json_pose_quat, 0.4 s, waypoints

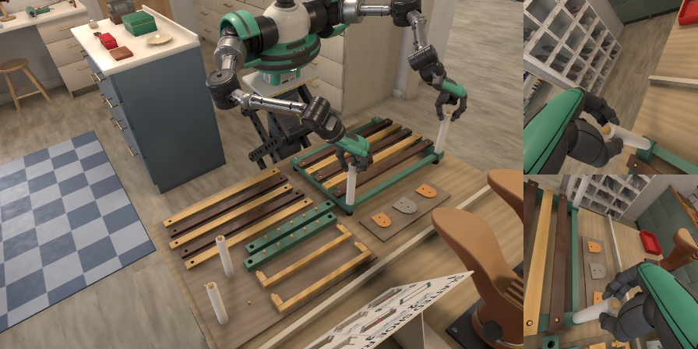R 637 -211 189, -1 -1 -100, 53 85 -2, 16, tips 15 31 123, 23 62 124, 6 62 124, -10 40 64, -21 39 57. L 640 188 189, -1 1 -100, -61 -79 0, 16, tips 16 -31 123, 23 -62 125, 6 -61 124, -10 -40 61, -21 -40 55. Base. Camera 1184 -773 839, -68 34 -65, 53 84 -11
{"right": {"position": [0.637, -0.211, 0.189], "rotation": [0.004, -0.276, -0.961, 0.007], "gripper": 0.016, "thumb": [0.015, 0.031, 0.123], "index": [0.023, 0.062, 0.124], "middle": [0.006, 0.062, 0.124], "ring": [-0.010, 0.040, 0.064], "little": [-0.021, 0.039, 0.057]}, "left": {"position": [0.640, 0.188, 0.189], "rotation": [0.003, -0.947, 0.321, 0.006], "gripper": 0.016, "thumb": [0.016, -0.031, 0.123], "index": [0.023, -0.062, 0.125], "middle": [0.006, -0.061, 0.124], "ring": [-0.010, -0.040, 0.061], "little": [-0.021, -0.040, 0.055]}, "base": [0.000, 0.000, 0.000]}

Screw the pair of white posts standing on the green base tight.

{"right": {"position": [0.638, -0.209, 0.188], "rotation": [0.003, -0.611, -0.791, 0.004], "gripper": 0.001, "thumb": [0.019, 0.057, 0.113], "index": [0.021, 0.050, 0.120], "middle": [0.005, 0.049, 0.118], "ring": [-0.010, 0.040, 0.059], "little": [-0.021, 0.040, 0.053]}, "left": {"position": [0.640, 0.189, 0.189], "rotation": [-0.001, -0.759, 0.651, 0.004], "gripper": 0.001, "thumb": [0.016, -0.052, 0.116], "index": [0.022, -0.052, 0.121], "middle": [0.006, -0.052, 0.121], "ring": [-0.010, -0.040, 0.058], "little": [-0.021, -0.041, 0.052]}}
